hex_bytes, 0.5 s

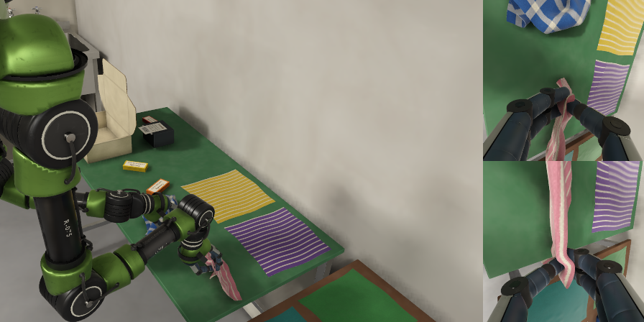R -4 927 925, 44 83 34, 66 -56 51, 0, tips 0 -5 146, 12 4 147, -12 5 147. L -137 927 1099, 45 83 34, 66 -56 50, 0, tips 0 7 144, 12 -1 146, -12 -4 146. Base. Camera 1071, 4 52 85, 100 -9 0

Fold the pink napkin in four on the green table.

7FD81F8367FE800800FFF8008008008008008008008008007FC81E8377FE800800FFF8008008008008008008008008006C17FF806
